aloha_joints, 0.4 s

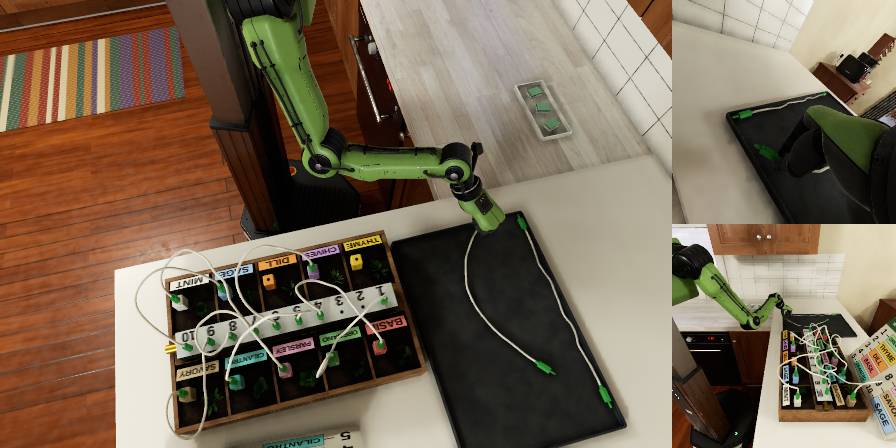R joints 17 20 86 -69 39, 578 -348 962, 7 5 -100, 79 -61 3, 0, tips 15 37 124, 16 54 126, 7 45 63, -10 42 56. Torso joints 870. Base. Camera 311 -845 1934, -8 42 -90, 99 14 -2
[0.292, 0.355, 1.497, -1.207, 0.687, 0.00, 0.015, 0.037, 0.124, 0.016, 0.054, 0.126, 0.007, 0.045, 0.063, -0.010, 0.042, 0.056, 0.870, 0.000, 0.000, 0.000]

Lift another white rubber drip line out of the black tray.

[0.293, 0.374, 1.584, -1.301, 0.688, 0.00, 0.016, 0.049, 0.121, 0.018, 0.043, 0.122, 0.007, 0.045, 0.063, -0.010, 0.042, 0.056, 0.870, 0.000, 0.000, -0.001]
